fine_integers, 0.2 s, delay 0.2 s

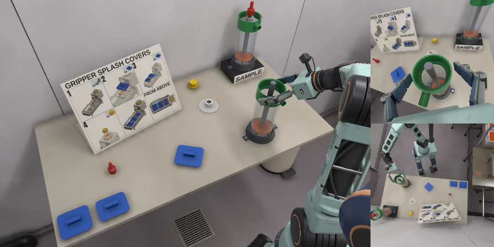R 394 -359 234, 74 5 -67, 7 -100 0, 122. Camera 55 435 999, 46 -47 -76, -73 -68 -1
39443,-35903,23415,-28426,-1023,-12732,12244

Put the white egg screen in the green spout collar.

38357,-35744,25424,-28499,-978,-12660,11542
